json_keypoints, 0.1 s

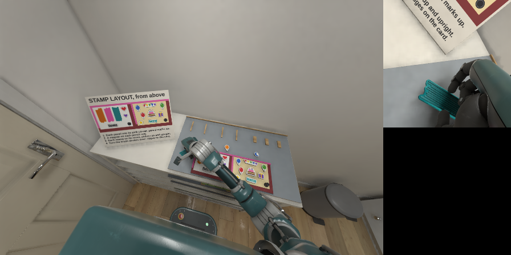R 413 113 47, 0 0 -100, 74 68 0, 17, tips 17 25 107, 17 69 108, 6 45 65, -10 41 57, -22 41 52. Base. Head 14 54. Camera 124 18 697, 57 14 -81, 24 -97 0
{"arm": {"points": [412.9, 112.6, 166.7, 399.9, 100.1, 46.7, 427.0, 125.1, 46.8], "thumb": [17.1, 25.0, 106.6], "index": [17.4, 69.0, 107.8], "middle": [6.2, 44.8, 64.5], "ring": [-10.4, 41.4, 57.5], "little": [-21.8, 41.5, 52.0]}, "base": [0.0, 0.0, 0.000], "head": [0.246, 0.942]}

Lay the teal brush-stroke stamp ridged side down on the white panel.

{"arm": {"points": [387.8, 59.6, 178.5, 382.2, 50.9, 58.5, 394.2, 68.8, 58.6], "thumb": [17.5, 29.0, 105.3], "index": [18.0, 65.1, 106.6], "ring": [-10.0, 41.2, 57.8], "little": [-21.5, 41.5, 51.8]}}
